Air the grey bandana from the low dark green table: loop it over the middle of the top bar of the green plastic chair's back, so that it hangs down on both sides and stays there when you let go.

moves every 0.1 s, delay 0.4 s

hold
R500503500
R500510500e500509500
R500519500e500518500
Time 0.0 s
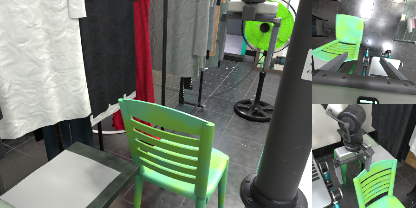C527 R567565446500600500588500452128e585454369

R500527500e500526501
R500531500e500528502
R500530500e500528501
R500527500e500527500
R500520500e500525497
hold
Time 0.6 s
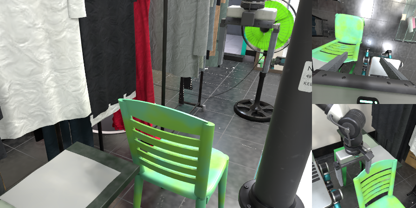C527 R567570445500600500587500452128e585459369

hold
hold
hold
R487502496
R473503491
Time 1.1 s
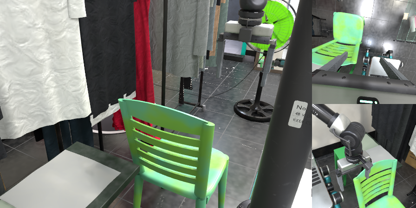C527 R567580445500600500587500452128e585469369

R454505486
R442507482
R434508480
R431508479
R431508479
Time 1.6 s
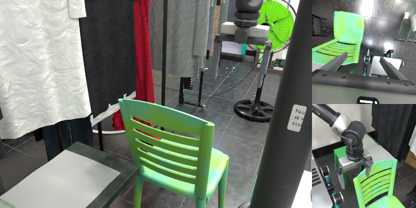C527 R562581444500600500587500451128e584469369

R430507479
R430508478
R431508478
R431508479
R431509478
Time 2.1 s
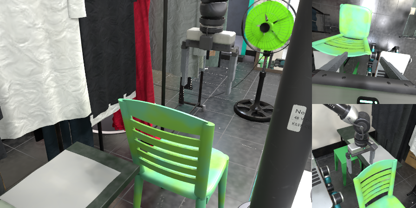C527 R536584436500600500587500451128e575470369

R431511479
R431513479
R432517479
R433521479
R435526479
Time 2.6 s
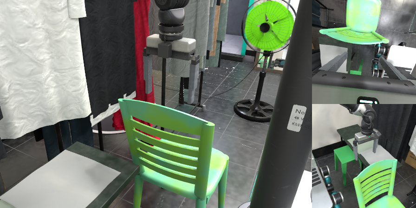C527 R507587428500600500587500451128e563475372

R437531481500501501500
R440536482
R444542483500500501460
R449548484500500501460
R455554486501500501460
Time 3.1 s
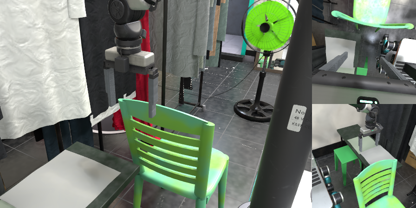C527 R480595420501600500587499451128e547484375

R461560488501500501480
R467564490
R471566491
R474568492
R475568492
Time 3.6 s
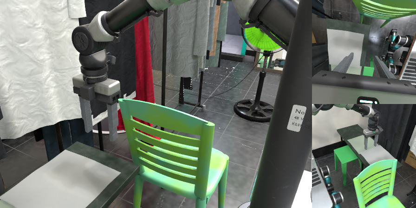C527 R459613414500600499587499451080e529500377

R477567493
R479560493
R483550495
R489532497
hold
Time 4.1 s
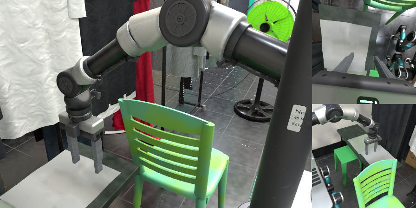C527 R447640410500600500587500451080e516522377

R498505500
R499502500500500500500
hold
hold
hold
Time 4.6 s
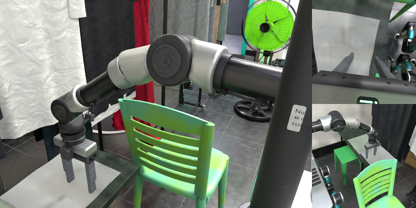C527 R442656408500600500587500451080e511540376

hold
R502506500
R505512499
R508520499
R509524499500499500500
R507524499
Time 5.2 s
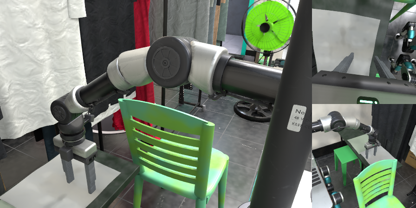C527 R442656408500600500587500451080e511541376

R504521500
R501516500
R500512500
R499507500
hold
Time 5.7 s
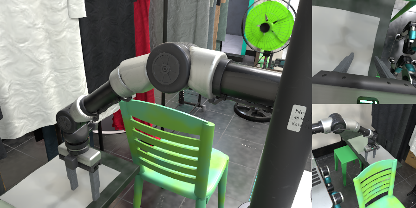C527 R444664408500600500588500452080e511544376

hold
hold
R502506498499500499460
R502506498499500499460
R503506498499500498460
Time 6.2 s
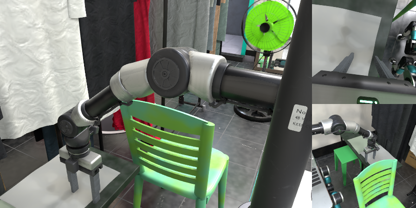C527 R444667408499600501588501452080e511547376

R504506498499500498490
R504506498499500498490
R503506498499500499465
hold
hold
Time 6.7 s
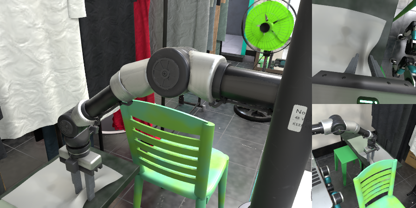C527 R444666409498600501588502452030e511547376

hold
hold
hold
hold
R503504498
R503492498499499499500
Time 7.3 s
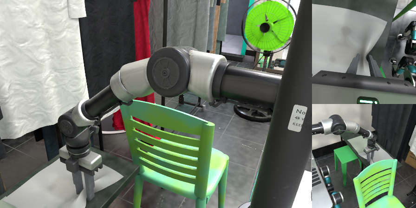C527 R444666408498600501588502452023e511546376

R503477498499497499500
R502457499500494499500e507463504
R503444500500491499500
R505446500500486499500
R506451500500481500500
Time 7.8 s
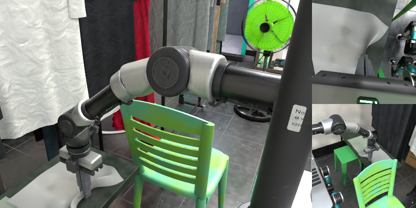C527 R445666408499600500588501452002e511546376

R508453500500478499500
R509450500499476500500
R509447500499475499500
R510447501500475500500
R512448501500475499500
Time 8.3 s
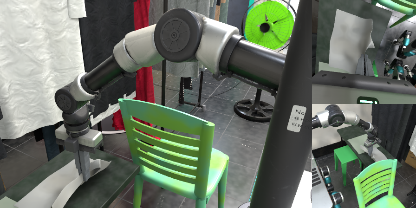C527 R446648408499600500594501465002e514530378

R515450502500475500500
R518453503500475499500
R521456504500475499500
R524460505500475499500
R526463507500475500500
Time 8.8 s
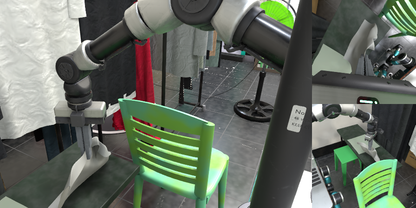C527 R450625408499600500600501502002e522514379

R528467507499475500500
R531470508499476500500
R534473509499476499500
R537475510500475499500
R539477511500475499500
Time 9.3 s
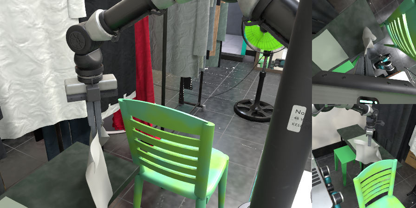C527 R459608410499600501593500537002e532500380

R539478512500475500500
R540478512500475500500e537481504
R539479512500476500500
R535481510500478499500
R529485509500482499500
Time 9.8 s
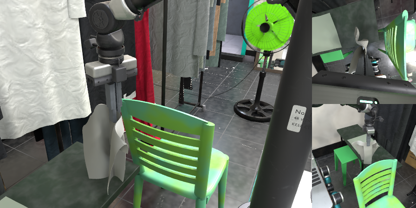C527 R473597414500600500575500566002e545490381

R519490505500488499500
hold
R504498501
hold
hold
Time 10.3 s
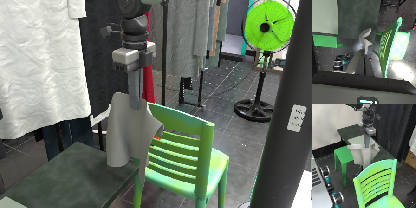C527 R487589418500600500551500586002e559483381

hold
hold
hold
hold
hold
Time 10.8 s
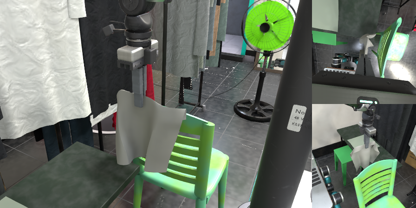C527 R489588419500600500548500587002e561482381

hold
hold
hold
hold
hold
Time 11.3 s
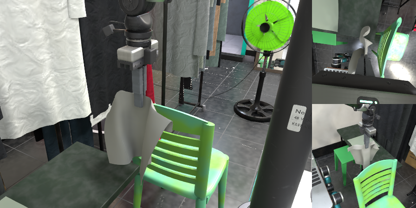C527 R489588419500600500549500587002e561482381

hold
hold
hold
hold
hold
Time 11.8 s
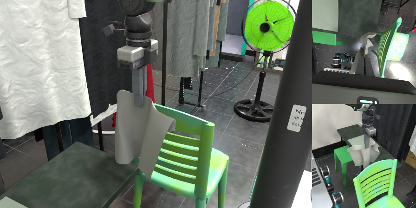C527 R489588419500600500549500587002e561482381

hold
R506500510
R512501522
R521501538
R526502548
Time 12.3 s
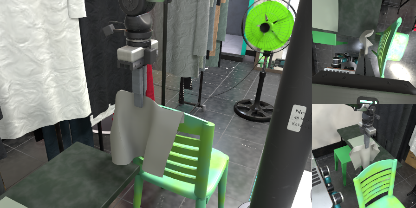C527 R489588419500600500549500587002e561482381

R529502553
R530504555
R528507552
R526512547
R523519541
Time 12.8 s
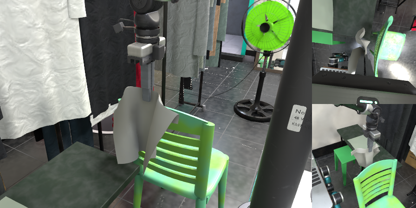C527 R496589431500600500549500587002e563484384

R519524535
R515530529
R512534522
R507537513
R503537507
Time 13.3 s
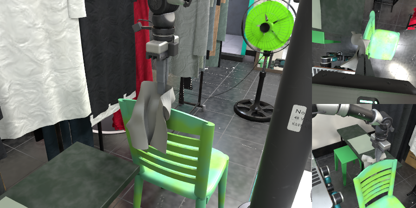C527 R506593450500600500548500587002e567491393

R501533502
R500527500
R500518499
hold
R500504500
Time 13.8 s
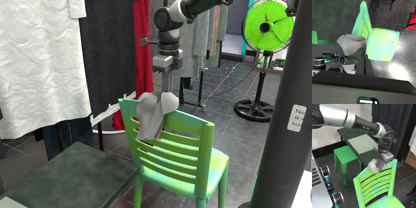C527 R510607457500600500549500587002e567500399

hold
hold
hold
hold
hold
